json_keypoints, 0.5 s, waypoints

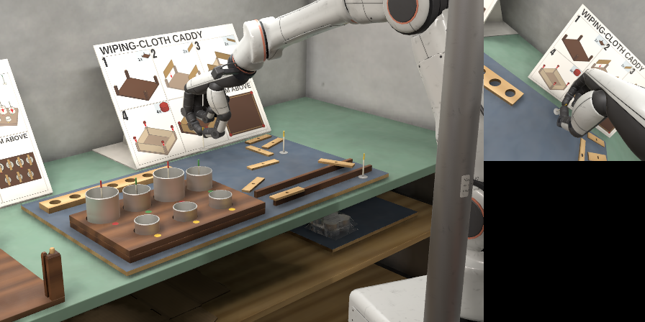R 716 285 865, 10 5 -99, 89 44 11, 0, tips 24 55 155, 26 77 157, 9 61 105, -14 57 94, -30 55 85. Base. Camera -908 773 1413, 89 -32 -34, -34 -94 -1
{"arm": {"points": [703.5, 278.9, 984.4, 706.8, 280.4, 864.0, 724.6, 289.3, 866.3], "thumb": [24.3, 55.4, 154.6], "index": [26.4, 76.8, 156.6], "middle": [8.9, 61.4, 105.2], "ring": [-14.3, 57.1, 93.6], "little": [-30.3, 55.3, 84.6]}, "base": [0.0, 0.0, 0.000]}

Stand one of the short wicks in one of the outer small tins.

{"arm": {"points": [625.9, 328.1, 1034.4, 628.9, 329.8, 914.0, 646.7, 338.6, 916.3], "thumb": [25.5, 61.3, 151.9], "index": [27.4, 71.8, 153.6], "middle": [9.1, 60.9, 95.4], "ring": [-14.1, 57.9, 85.6], "little": [-28.9, 56.4, 77.6]}, "base": [0.5, 1.0, 0.000]}
